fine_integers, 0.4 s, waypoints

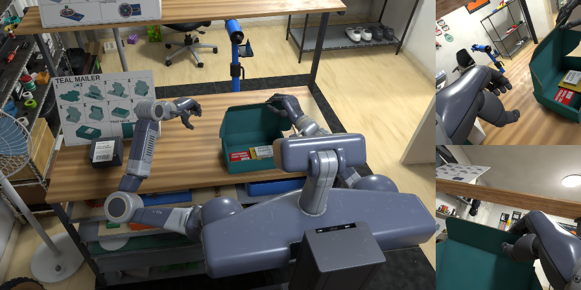R 565 -51 1129, 72 57 -39, 48 0 88, 0, tips 16 42 123, 20 56 126, 4 52 125, -13 50 121, -28 51 109. L 547 234 1115, 14 -34 -93, -81 51 -31, 44, tips 15 -18 124, 21 -76 125, 4 -76 125, -12 -77 122, -27 -79 109. Base. Camera -402 283 1926, 70 -10 -71, -16 -99 -2
56464,-5134,112944,13433,19653,15000,0,1632,4201,12340,1959,5601,12592,384,5232,12511,-1255,4988,12096,-2750,5110,10857,54667,23388,111480,14323,-26948,5807,4351,1458,-1752,12449,2089,-7569,12504,384,-7638,12509,-1239,-7700,12177,-2744,-7853,10921,0,0,0

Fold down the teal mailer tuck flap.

56764,-5096,109903,12794,19244,15255,0,1754,6110,11499,1979,4205,12041,396,4691,12208,-1204,4892,12073,-2748,5117,10857,54706,23401,111456,14327,-26941,5793,4308,1466,-1673,12443,2086,-7574,12501,364,-7659,12514,-1242,-7684,12174,-2778,-7918,10917,23,6,1
